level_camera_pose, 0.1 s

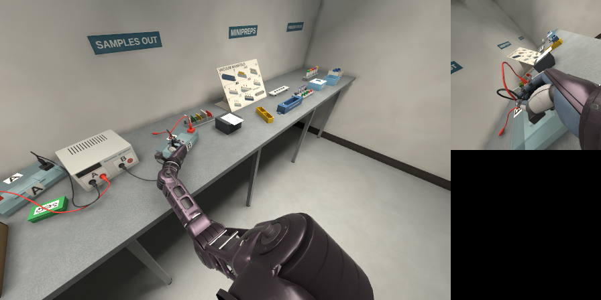R -231 434 562, -59 1 81, 81 -1 59, 6, tips 17 29 104, 20 46 105, 6 49 105, -8 34 51, -18 34 46. Base. Head -50 40. Camera 543, 0 65 76, 100 0 0
R442609390441501581581499559006t500500500i500500500m500500500r500500500l500500500 B500500500 E500500

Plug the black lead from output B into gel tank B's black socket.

R442608390441500581581499559023t495491501i500511500m499509501r500500502l500499503
